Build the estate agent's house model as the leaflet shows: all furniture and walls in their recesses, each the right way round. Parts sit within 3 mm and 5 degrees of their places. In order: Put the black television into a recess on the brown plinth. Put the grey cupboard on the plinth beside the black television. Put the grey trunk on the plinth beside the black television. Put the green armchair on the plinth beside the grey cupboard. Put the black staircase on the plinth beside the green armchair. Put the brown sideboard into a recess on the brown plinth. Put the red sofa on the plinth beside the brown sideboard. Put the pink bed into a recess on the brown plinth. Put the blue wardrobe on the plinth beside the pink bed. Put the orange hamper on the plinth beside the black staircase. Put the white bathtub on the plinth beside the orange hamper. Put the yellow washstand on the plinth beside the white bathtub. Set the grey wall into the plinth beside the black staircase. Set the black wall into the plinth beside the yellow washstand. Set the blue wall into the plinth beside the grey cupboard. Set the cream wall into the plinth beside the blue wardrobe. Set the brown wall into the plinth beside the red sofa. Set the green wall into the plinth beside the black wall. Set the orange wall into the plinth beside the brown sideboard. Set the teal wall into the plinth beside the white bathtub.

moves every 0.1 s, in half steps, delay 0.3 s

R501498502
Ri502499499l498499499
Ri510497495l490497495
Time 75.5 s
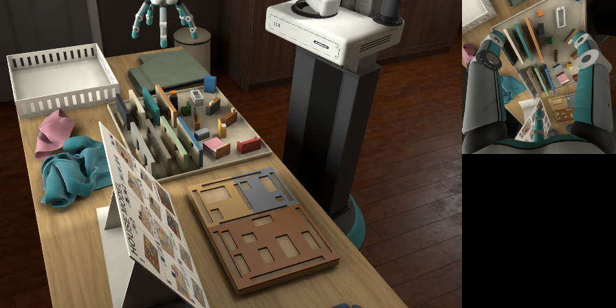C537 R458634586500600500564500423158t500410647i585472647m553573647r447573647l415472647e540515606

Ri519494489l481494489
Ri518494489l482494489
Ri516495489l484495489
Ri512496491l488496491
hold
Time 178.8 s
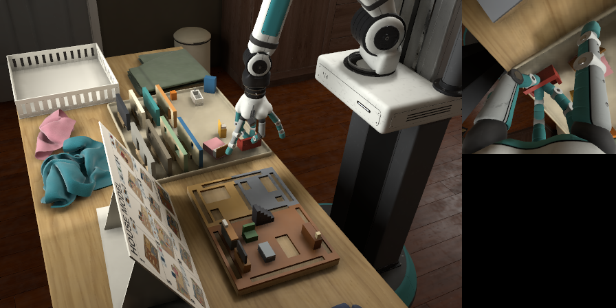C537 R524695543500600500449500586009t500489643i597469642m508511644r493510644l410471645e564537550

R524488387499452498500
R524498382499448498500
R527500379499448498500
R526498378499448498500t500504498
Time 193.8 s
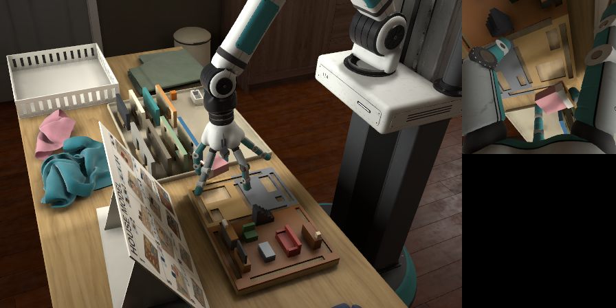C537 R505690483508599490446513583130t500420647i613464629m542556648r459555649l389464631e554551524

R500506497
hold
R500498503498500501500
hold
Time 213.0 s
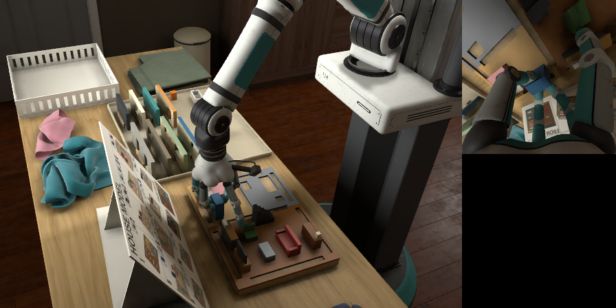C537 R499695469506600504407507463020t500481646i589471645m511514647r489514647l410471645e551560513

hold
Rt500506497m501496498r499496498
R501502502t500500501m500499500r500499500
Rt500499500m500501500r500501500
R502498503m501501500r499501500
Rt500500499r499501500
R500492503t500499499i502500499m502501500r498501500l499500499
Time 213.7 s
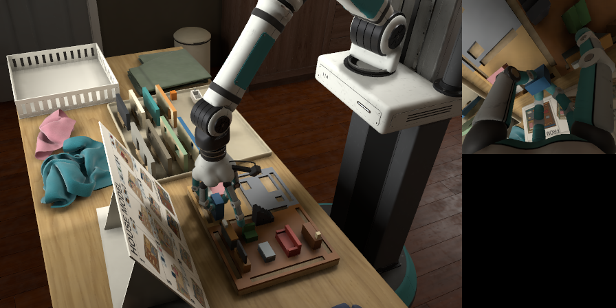C537 R499696469506600504407507463022t500479647i589471645m510515647r489515647l410471645e551560513

R500484503t500496499m504504500r496504500
R500474503t500495500r497503500
R500462510500498500500t500497500i507497497r498503500l493497497
R496456521500494500500t500500501i514495492m501502500l486495492
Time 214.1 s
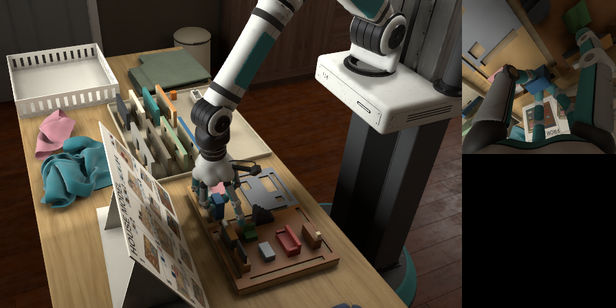C537 R499694470506600504407507463027t500478646i590471644m512517647r487517647l410471644e552559513

R489470544500488500500t500501500i515495490l487496492
R482488570500480500500i513496491l487496491
R474496594502472499500i510497492l490497492
R471496612502468499500l493498494
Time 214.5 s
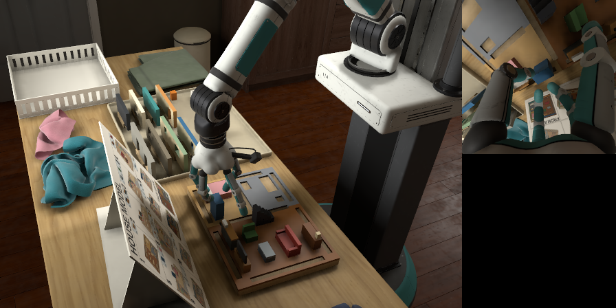C537 R498687474505600504409506458033t500475647i602467638m515520647r486519647l398467638e554554518

R470498620503466500500i503499497l497499497
R468498622501464502500l496499496
R469500623503464500500i503499498l496499496
R468498622503464500500i504499496
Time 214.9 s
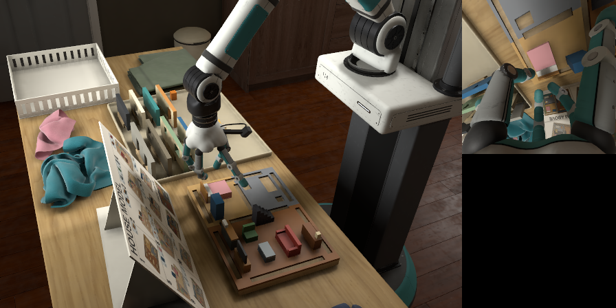C537 R492686497505600506422507438033t500475646i609465633m515520647r485519647l391465633e551551528

R468498622503464500500i502499498
R468498624502462503500i502499498
R469498623502462503500
R469498623503464500500
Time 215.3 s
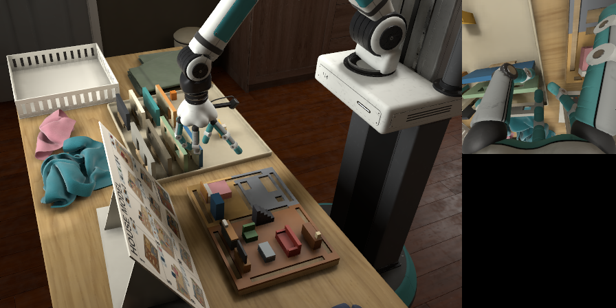C537 R484687524503600508442508419033t500475646i612464629m515520647r485519647l391465632e549549540

R467498623503464500500
R468500622504464502500
R468500622502464503500
R468498622501464502500
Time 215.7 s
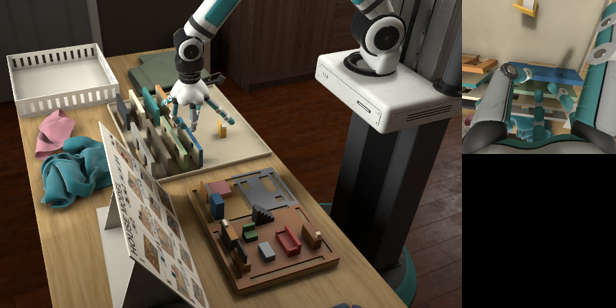C537 R477687551499600509467508406033t500475646i613463629m515520647r485519647l391465633e546549552

R468498622504464502500
R468498622504462502500
R468498622502462503500
R468500622502464503500
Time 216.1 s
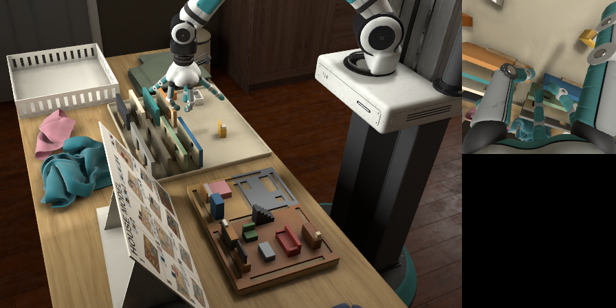C537 R469687578496599509494509401033t500475646i613463629m515520647r485519647l391465633e543552564

R470506615501466502500
R473516608501468502500
R478528588501472502500
R485536565502480503500
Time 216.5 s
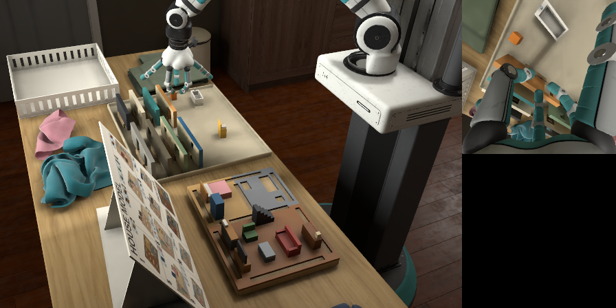C537 R462687604493599508521509403033t500475646i613463629m515520647r485519647l391465633e540558577

R491528537502488503500
R497516515501494502500
R501506504
hold
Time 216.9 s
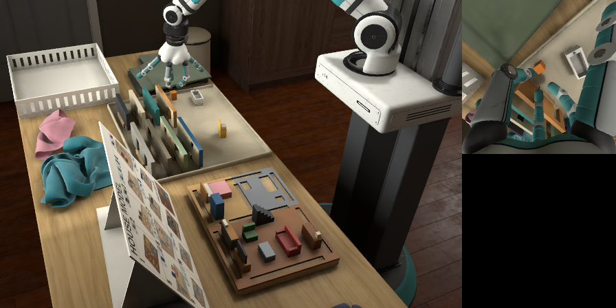C537 R458694619490599507536510407033t500475646i613463629m515520647r485519647l391465633e536566585

hold
hold
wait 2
R502496496
hold
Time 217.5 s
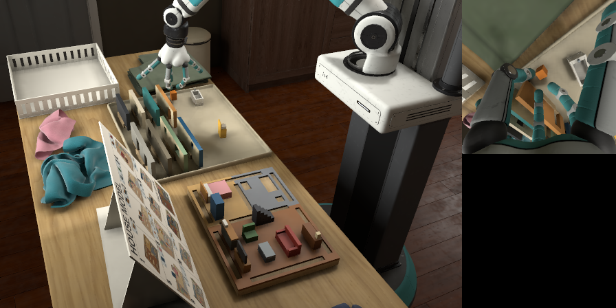C537 R457695620490599507537510408033t500475646i613463629m515520647r485519647l391465633e536567585

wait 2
R503502498
R503508498
R504518499
R504528499
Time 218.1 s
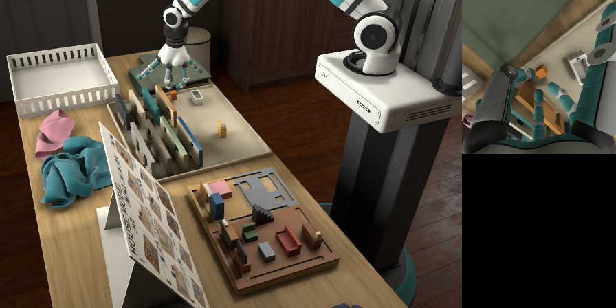C537 R457695619490599507537510408033t500475646i613463629m515520647r485519647l391465633e536567585

R503534498
R502532499
R502522499
R503512500
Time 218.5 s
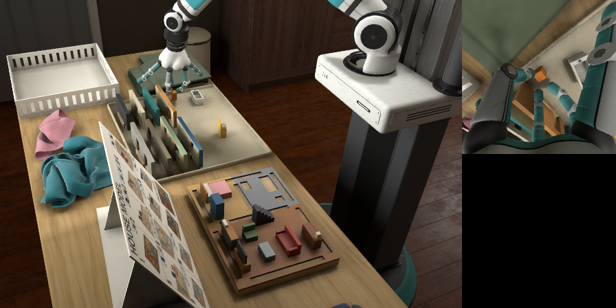C537 R458701619490599507537510408033t500475646i613463629m515520647r485519647l391465633e534570586

hold
hold
hold
R503498500
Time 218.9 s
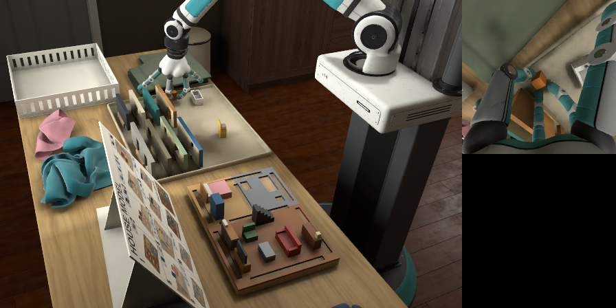C537 R458705619490599507537510408033t500475646i613463629m515520647r485519647l391465633e533573586

R502498503
hold
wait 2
Rt500503500m498497500r503497500
Rt500504500m497496500r503496500
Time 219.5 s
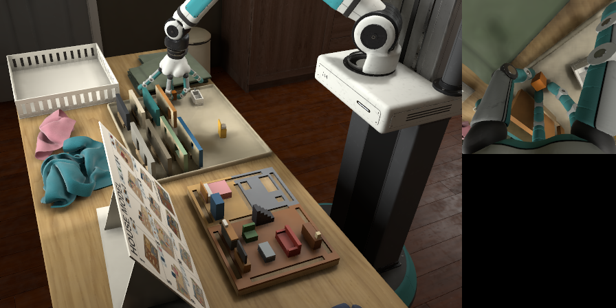C537 R458705620490599507537510408033t500476646i613463629m515520647r485519647l391465633e533573587

Rt500504500m497496500r503496500
Rt500504501m497495500r503495500
Rt500504501m497495500r503495500
Rt500505500m496495500r504495500
Rt500503498m498498498r502498498
Rt500506496i497501502m497496496r503495496l498499498
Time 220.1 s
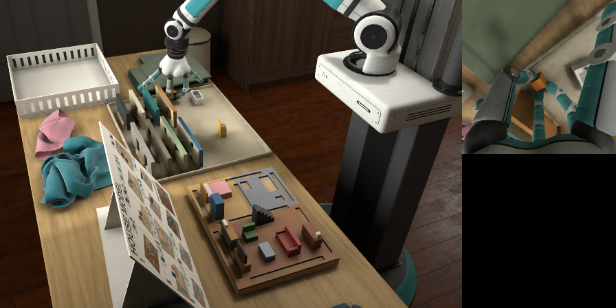C537 R458705620490599507537510408022t500480647i613463629m511515647r489515647l391465633e533573587

Rt500510494i494502505m496493495r504493495l501500501
Rt500511494i494502505r504492495l505501504
R502492499i494502505l506502505
R503484498i494502505m497493497l506502505
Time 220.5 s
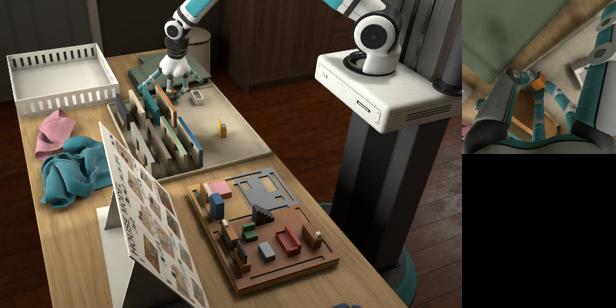C537 R458705620490599507537510408018t500481647i611464630m509514646r491514647l391465633e533573587

R509466488i494502505r503492496l505502504
R517442474i494502504
R531430453i494502504m498493496
R544434430i494502504
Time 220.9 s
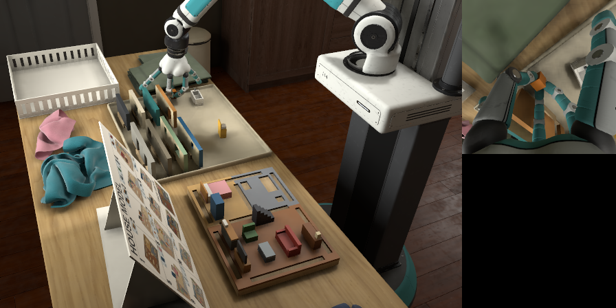C537 R458703619490599507537510408018t500482646i604466636m509514646r491513646l397467638e534570586

R555454414i493502504
R563476402i494502504r502492496l501500500
R565492395
R567498394i497501502
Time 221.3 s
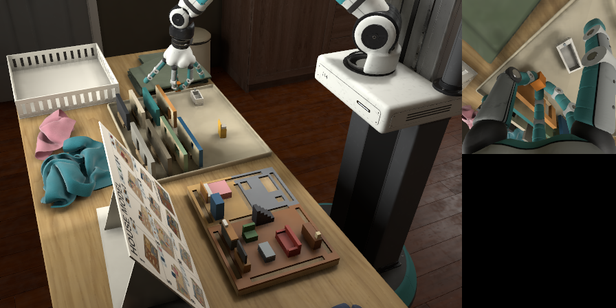C537 R465690607489599508537511408017t500482646i597468641m509513646r491513646l400468640e543555577

R567500394i499501500m499493497l504501502
R567498397l506502503
R567498397
R565498395i498501501r502491496l505502503
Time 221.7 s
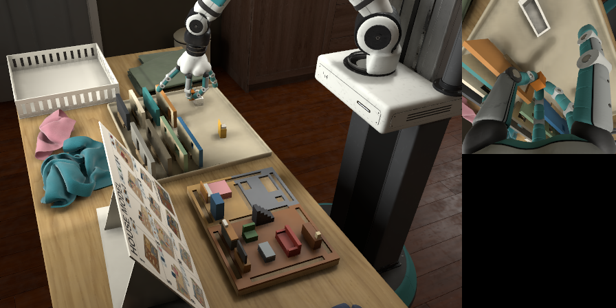C537 R480688585490599508537511408017t500482646i592470644m509513646r491513646l401468640e550546566

R565500395m499492497l505502502
R567500397
R567498397
R565498395
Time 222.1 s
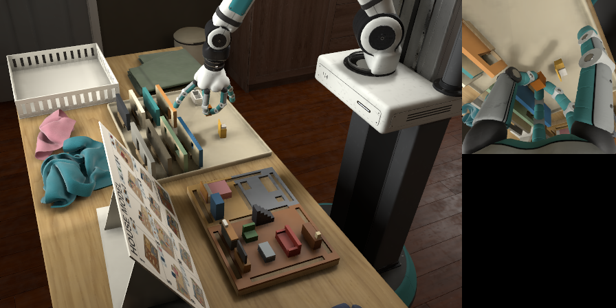C537 R494688562490599508537511408018t500482646i591471644m509513646r491513646l408470644e558540556

R565500395499498498500
R565500395
R564498397r501491496
R565500398
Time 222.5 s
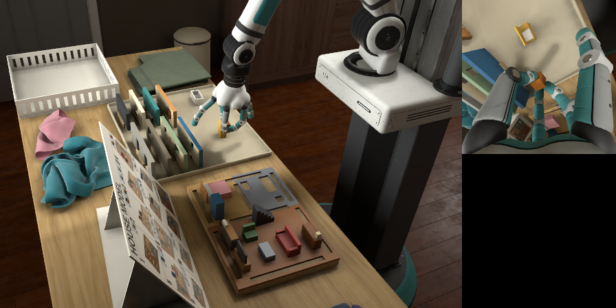C537 R508688538490599508537511408017t500482646i589471645m509513646r491513646l411471645e565537545

R565500398
R565500395
R562504398
R562514403
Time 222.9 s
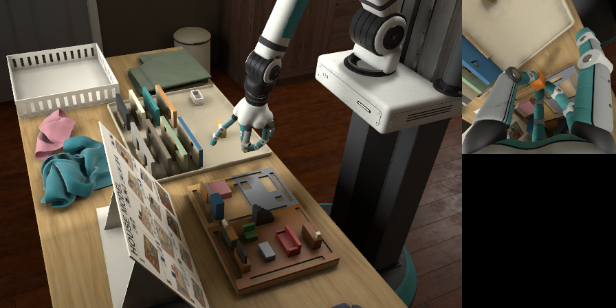C537 R523688516490599508538512408018t500482646i589471645m509513646r491513646l411471645e572536535

R551526416
R541538435
R527536456
R513524477m500492497r500491496
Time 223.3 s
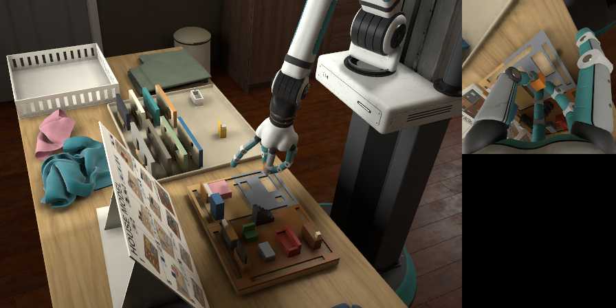C537 R537690494490599508538512408018t500482646i589471645m509513646r491513646l411471645e575539523

R504510492
hold
hold
hold
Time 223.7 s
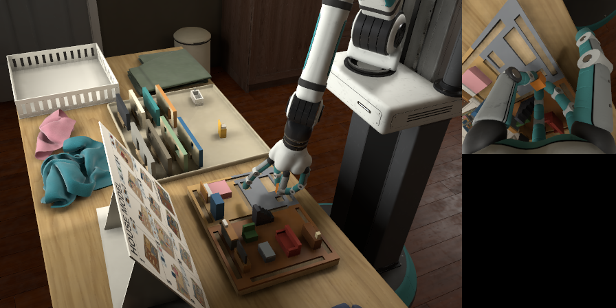C537 R542697485490599508538511408018t500482646i589471645m509513646r490513646l411471645e574543516

hold
hold
R499500506
hold
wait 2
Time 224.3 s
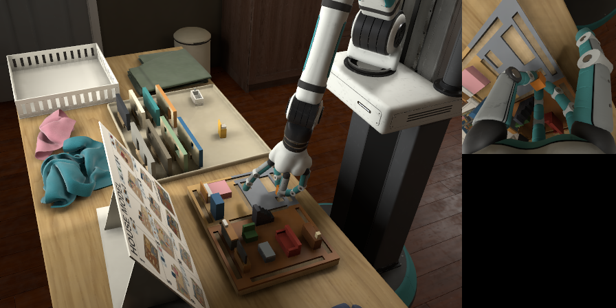C537 R542697485490599507538511408018t500482646i589471645m509513646r490513646l411471645e574543516

R501502502
R501506502496498498500m501492497r500491496
R501506502
R501504502
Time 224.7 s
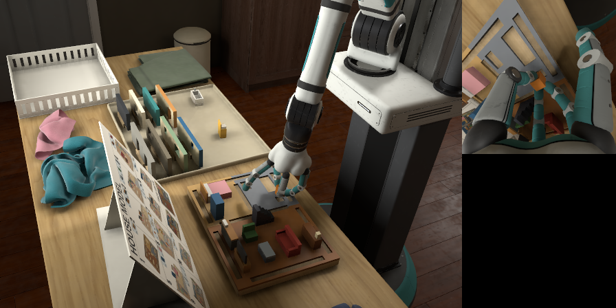C537 R542698486490599508538511408018t500482646i589471645m509513646r490513646l411471645e574543516

R501500502499500498500
hold
hold
hold
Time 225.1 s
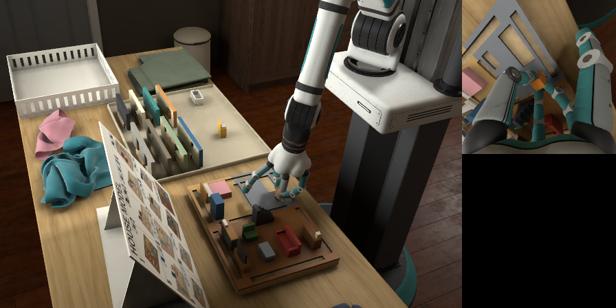C537 R542699485492599506539508408018t500482647i589471645m510513646r490513646l411471645e573544516

R501500502
R501502502
hold
hold
Rt500511494m502493497r499491496
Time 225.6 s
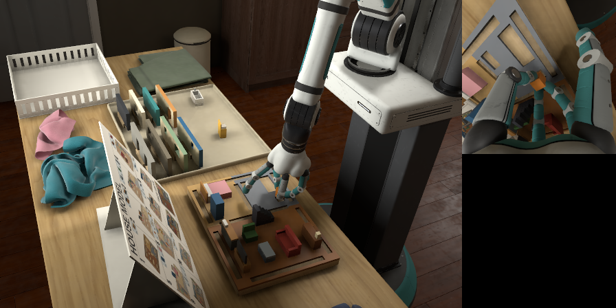C537 R542699485492600505539508408018t500482647i589471645m510513646r490513646l411471645e572544516

hold
hold
R501500502500502500500
R501502502
R501502502
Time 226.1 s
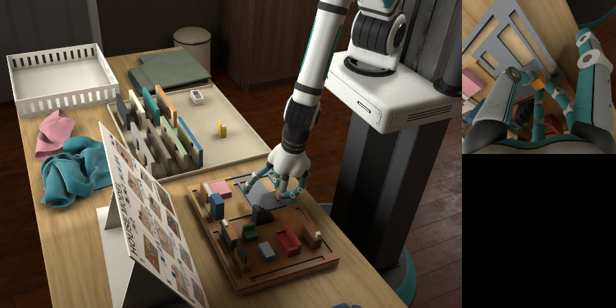C537 R542700485492600505539508408018t500482646i589471645m510513646r490513646l411471645e572544516

R500504503502500499500
R500504503
R501504502
R501504502
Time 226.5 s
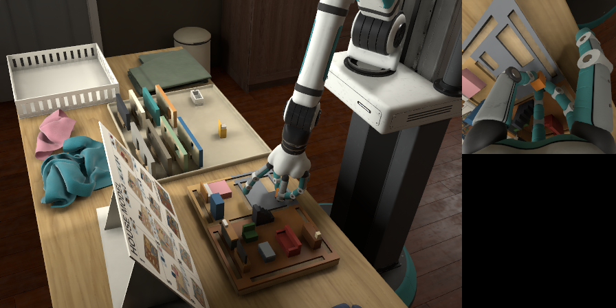C537 R542700485492600506538508408018t500482646i589471645m510513646r490513646l411471645e572545515

R501504502
hold
hold
hold
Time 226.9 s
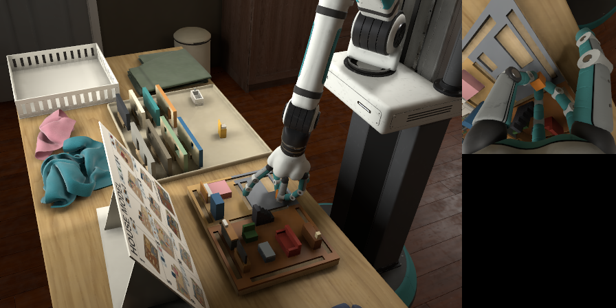C537 R542702485493600506538509408018t500482646i589471645m510513646r490513646l411471645e571546514

R500500503t500506497m501496499r499496499
Rt500501500m500499500r500499500
Rt500499500m500501500r499500500
R501498502m501501500r499500500
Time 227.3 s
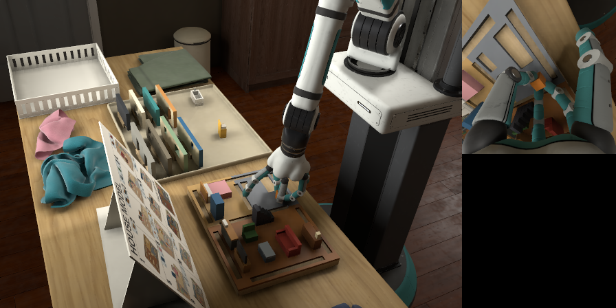C537 R542702485493600506538509408018t500482646i589471645m510513646r490513646l411471645e571546514

Rt500499500r499501500
R501494502i502499499m502501500r498502500l498499499
R501484504t500495500i504499498m504504500r496505500l496499498
R499474506498502501500t500491499i513495492m506507500r494508500l486495493
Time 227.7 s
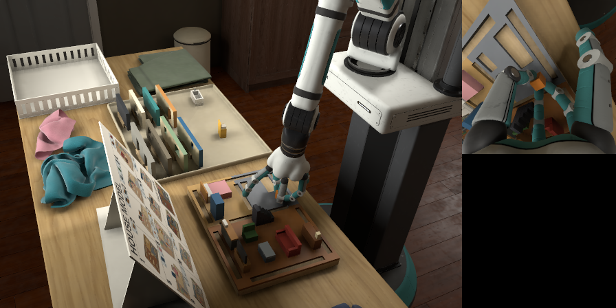C537 R542702485493600506538509408021t500479647i589471645m510515646r490514646l411471645e571546514

R494458515498506501500i515495490m506509500r494508500l484495491
R488450530500510500500t500495500i513496491l487496491
R476462554500518500500i511496492r498504500l494498495
R465480578500526500500i507497494l495498496
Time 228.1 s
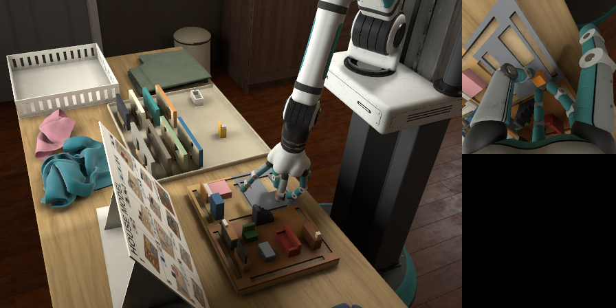C537 R541695487492600506535508407039t500471646i602467638m516522646r484522646l396466637e574542518

R455492599500534500500i506498495
R448496609500538503500
R446498613500540503500i504499496l496499497
R448498615500542503500i503499497l496499497
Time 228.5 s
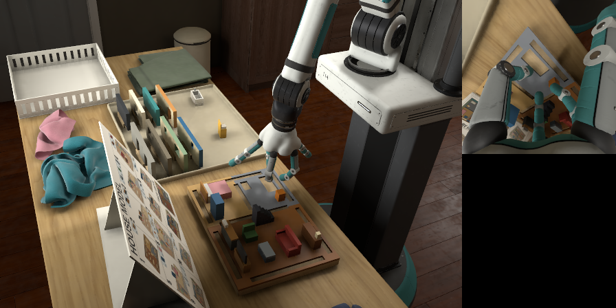C537 R534691502494600507518508402044t500470647i610464632m518524646r483524646l393465635e573538529

R446500616501542502500l496499496
R446500616502540503500l497499497
R443498616502540503500l497499497
R446498616502540503500
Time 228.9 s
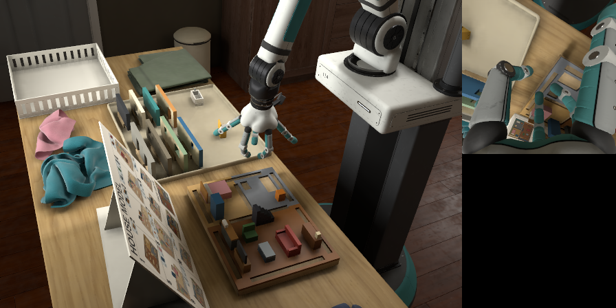C537 R522691527495600508487507401044t500470647i611464631m518524646r483524646l390464632e566537540

R446498616501540502500
R446498616501540502500
R443498616502542503500
R446500616502542503500
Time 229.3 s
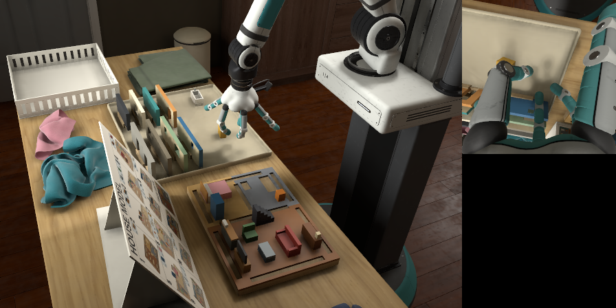C537 R508691555497600509454507411044t500470647i611464631m518524646r483524646l389464631e560539552

R443500616502540503500
R443498616502540503500
R445498614502542503500
R446498613503540500500
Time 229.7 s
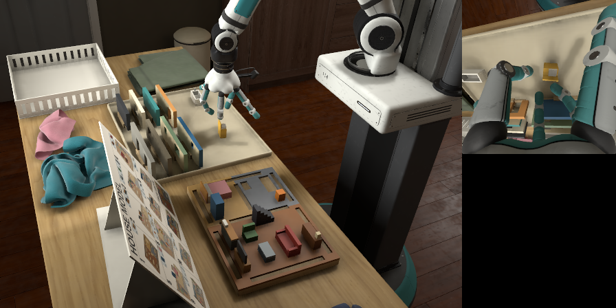C537 R497691577498599510432506427044t500470647i611464631m518524646r483524646l389464631e554543564

R447500610503538500500
R452502604502536503500
R461510584502530503500
R473518562501522502500
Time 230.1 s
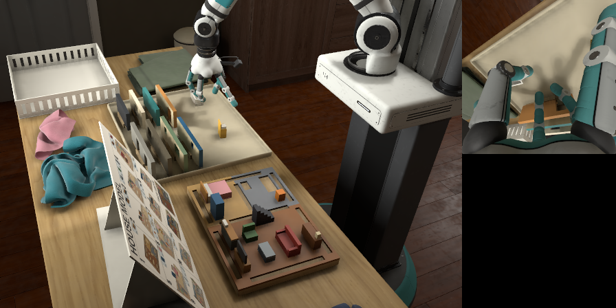C537 R485691602501599511413506451044t500470647i611464631m518524646r483524646l389464631e547551575

R483518536503514500500
R492514516
R500506503501502502500
hold
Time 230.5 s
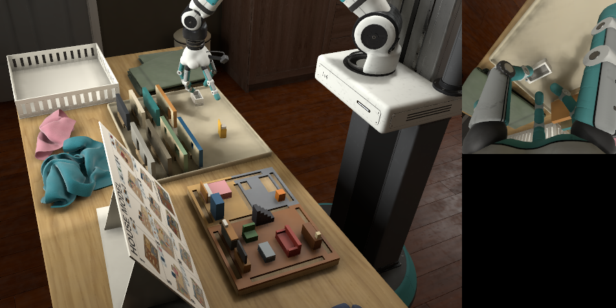C537 R478695616503599511406506467044t500470647i611464631m518524646r483524646l389464631e542558582

R503498500
hold
hold
hold
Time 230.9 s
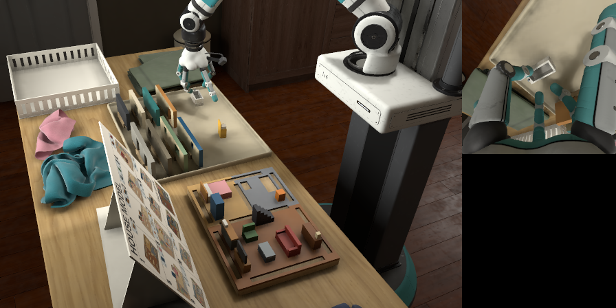C537 R478696617502599512405506468044t500470647i611464631m518524646r483524646l389464631e541559583

R503498498
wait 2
R502496499
hold
R502498499
R503500500
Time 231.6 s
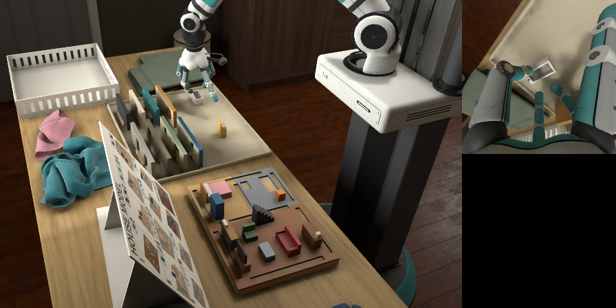C537 R478696617502599512405506468044t500470647i611464631m518524646r483524646l389464631e541559583

R503504500
R502514503
R502524503
R501532502
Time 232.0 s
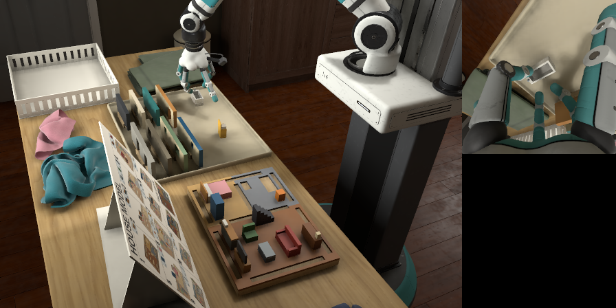C537 R478696617502599512405506468044t500470647i611464631m518524646r483524646l389464631e541559583

R503532500
R503528500
R503516500
R503506498
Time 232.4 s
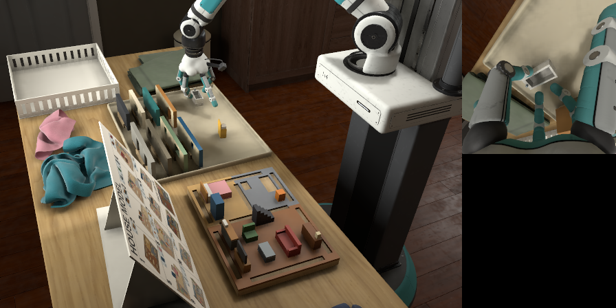C537 R478703617502599512405506468044t500470647i611464631m518524646r483524646l389464631e538563584

R502500499
hold
hold
hold
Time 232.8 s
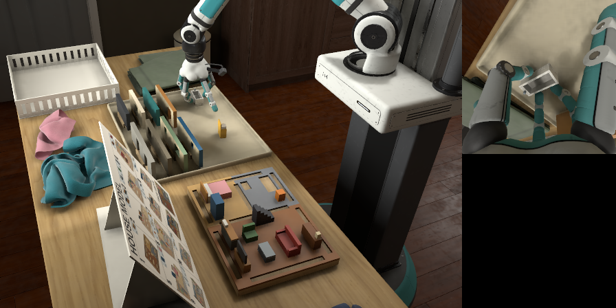C537 R478706617502599512405506468044t500470647i611464631m518524646r483524646l389464631e537565585

Rt500503500m499498500r501498500l499499499
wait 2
Rt500503500m499499500r501498500l499500499
Rm499499500l499500499
Rt500503500m499499500r501498500
Rt500503500m499499500
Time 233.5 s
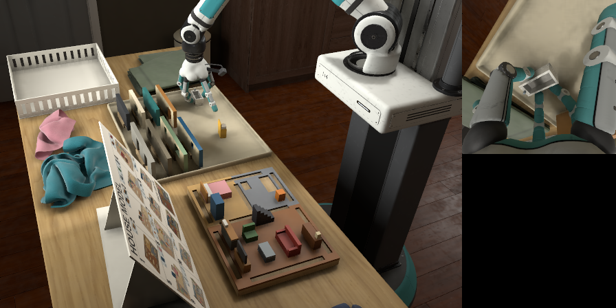C537 R478706617502599512405506468039t500473647i611464631m517522646r484523646l388463630e537565585

Rm499499500r501498500
Rt500503500m499498500
Rt500503500r501498500
Rt500503500
Rt500503500m499499500
hold
